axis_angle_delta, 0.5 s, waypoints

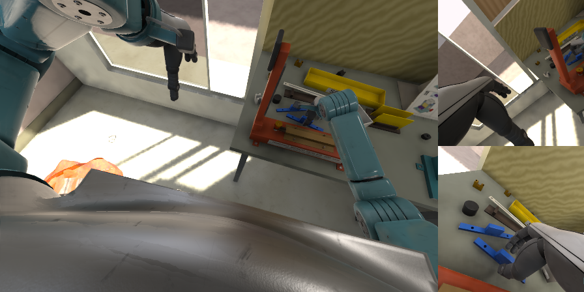R 565 -234 829, 0 0 -100, 95 -32 0, 35, tips 15 22 125, 23 71 125, 6 72 126. L 387 158 1107, 0 0 -100, -100 0 0, 96, tips 15 12 123, 21 -106 124, 4 -106 125. Base. Camera 121 14 1361, 42 10 -90, 24 -97 0

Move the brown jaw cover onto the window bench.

right position: -5.0 0.2 5.5; rotation: 0.00 0.00 1.00 8.5; gripper: 3.4; thumb: 0.0 0.0 0.0; index: 0.0 0.0 0.0; middle: 0.0 0.0 0.0
left position: 0.0 0.0 0.0
base: 0.0 0.0 0.0
